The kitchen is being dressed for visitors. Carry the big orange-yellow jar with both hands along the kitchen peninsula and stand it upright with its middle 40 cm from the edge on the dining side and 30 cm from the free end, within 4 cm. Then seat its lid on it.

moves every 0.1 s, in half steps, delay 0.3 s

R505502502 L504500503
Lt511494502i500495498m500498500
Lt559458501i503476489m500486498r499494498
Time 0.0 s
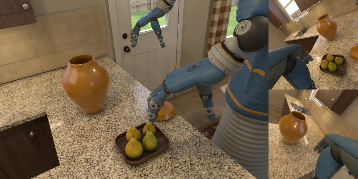C533 R512604533500600500404500526154t526483696i537667698m507668700r478668694e625488594 L533610375500600500597500474154t526517696i537333698m507332700r478331694e606471432

Lt592411480i506455473m500464493r498481493
Lt581371447i509446461m501446481r494454477
Lt517363426i507464470m501443468r494454474
Lt472401441m501468478r494462473
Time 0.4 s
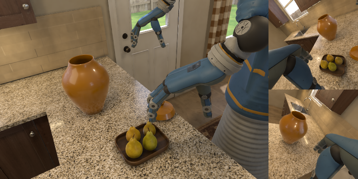C533 R512604533501600500404501526154t526483696i537667698m507668700r478668694e625488594 L533610375500600500597500474139t586479697i540312689m507316698r477324691e606471432

Lt470454473i501492491m500482483r497486487
Lt484488495i500499498m500494494
Lt499500500i498524511m500513510r500505504
Lt503504503i496562514m500555525r503536520
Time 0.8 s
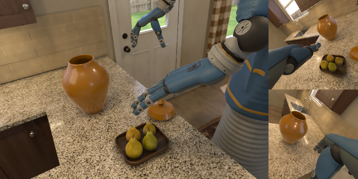C533 R512604533500600500404500526154t526483696i537667698m507668700r478668694e625488594 L533610375500600501597500474043t600339621i546280665m508260667r470274661e606471432

Lt503505504i496580501m501589517r505573519
Lt507507505i498561488m501580498r505576505
Lt506505503m500545490r503556490
Lt504504501m500515495r501527491
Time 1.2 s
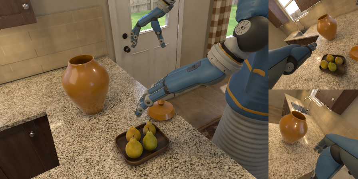C533 R512604533500600500404500526154t526483696i537667698m507668700r478668694e625488594 L533610375500600500596500474000t601343625i541354676m508333689r474331683e606471432

Lm500507496r501512496
Lm500505497r500506497
R501502502497502502500 L502502503501500502500t501500500
R496506500493506504500 L497502506503500505500r500502498
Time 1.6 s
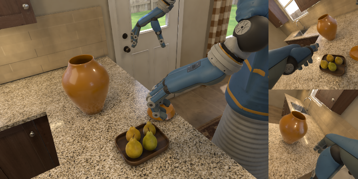C533 R512604533500600500404500526154t526483696i537667698m507668700r478668694e625488594 L533610375500600500596500474000t605348627i541370668m508361680r476370672e606471432

R489512497487512505500 L490504510504500507500
R483516494481516506500 L483504514506500510500
R476520493473520508500 L475508521509498511500
R471524493466524510500 L470508524511498515500
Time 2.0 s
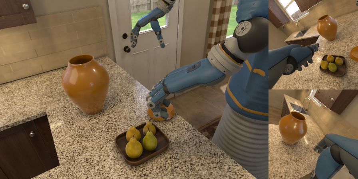C533 R510605532499600495405500530154t526483696i537667698m507668700r478668694e624489594 L531610376498600502596503474000t606348627i541370668m508364678r476374669e606470430

R470526492462526510500 L462510530511498516500
R471528493460528511500 L454512537512496518500
R471528493458528512500 L445512545513494520500
R473528492457526510500 L435514552515494519500
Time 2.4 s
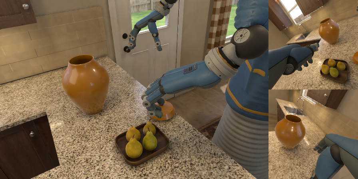C533 R505609529493597477410503542154t526483696i537667698m507668700r478668694e622492596 L525612380490599508596512475000t606348627i541370668m508364678r476374669e605470425

R476530493456526511500 L427514559515492519500
R476528493455526509500 L422512566514490517500
R479528496455526509500 L420510574511488515500
R479528496455526509500 L419506580509488511500
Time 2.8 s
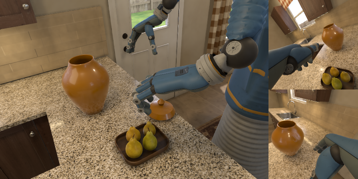C533 R499612527484590459416509553154t526483696i537667698m507668700r478668694e619497601 L514614388481597514596522480000t606348627i541370668m508364678r476374669e602472421

R481528495455524509500 L417504585505486509500
R481530495452524508500 L418502587503486505500
R483530494450524509500 L420498591502486503500
R484530493449524508500 L423494591500486500500e453542576
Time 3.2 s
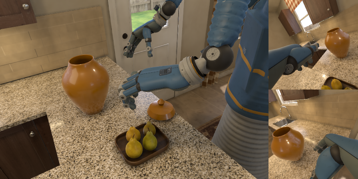C533 R494616524472575441423520561154t526483696i537667698m507668700r478668694e616505609 L500615400474595518595528488000t606348627i541370668m508364678r476374669e597475426

R486528492448524509500 L427490591499486498500e462540579
R486528492448522509500 L432488591496484497500e467540576
R487530493448522509500 L433486590495484498500e471536567
R489528492448520509500 L436484591495486498500e474534556
